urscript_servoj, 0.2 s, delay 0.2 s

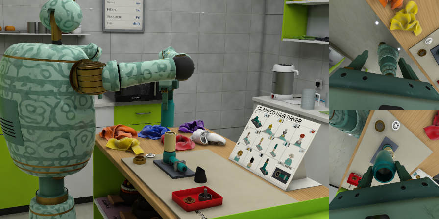R joints 101 33 -92 95 -120 113 -93, 480 -153 292, -1 -1 -100, 89 46 -1, 59. L joints 106 63 -97 123 134 -111 111, 376 271 287, -1 0 -100, 26 -96 0, 86. Torso joints 423. Base. Camera -750 -1437 647, 67 71 -21, 73 -68 3
servoj([1.7681, 0.5841, -1.6099, 1.6528, -2.0979, 1.9646, -1.6232]) # right
rq_move(117) # right
servoj([1.8565, 1.0930, -1.6867, 2.1481, 2.3347, -1.9359, 1.9451]) # left
rq_move(57) # left
set_torso([0.423])
set_base([0.000, 0.000, 0.0000])

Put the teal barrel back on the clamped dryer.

servoj([1.7314, 0.5484, -1.6270, 1.5625, -2.1101, 1.9094, -1.7676]) # right
rq_move(151) # right
servoj([1.8546, 1.0935, -1.6866, 2.1473, 2.3336, -1.9345, 1.9430]) # left
set_base([0.000, 0.000, 0.0004])
